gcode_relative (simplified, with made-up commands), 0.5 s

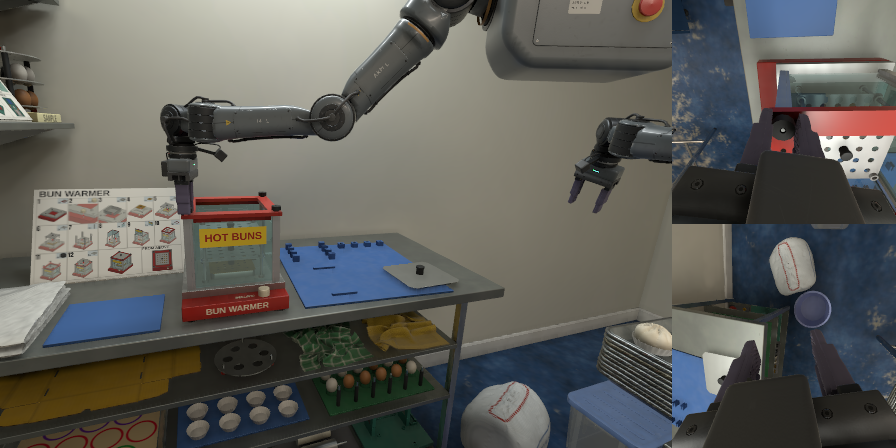R 295 -226 319, 34 0 -94, -67 -70 -24, 56. L 8 827 283, 0 0 -100, 96 29 0, 26. Base. Camera -813 348 482, 96 12 -25, 14 -99 5

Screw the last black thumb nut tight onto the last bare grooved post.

T2 G91 G1 X0.5 Y0.0 Z-0.7 A0.4 B0.6 C-63.0 S18.3
